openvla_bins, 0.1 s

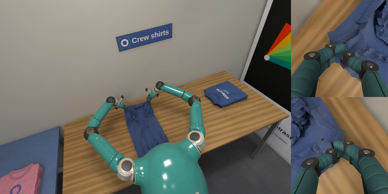R 24 30 1491, -41 53 74, 23 -73 64, 0, tips 0 0 145, 12 -3 145, -12 9 149. L -187 95 1452, 35 28 90, 81 39 -44, 0, tips 0 3 146, 12 2 145, -12 -8 148. Base. Camera 1185, -11 -73 -67

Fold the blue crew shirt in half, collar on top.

130 125 116 129 122 121 0 128 128 128 128 128 128 128 128 128 129 125 116 130 133 134 0 128 128 128 128 128 128 128 128 128 128 128 128
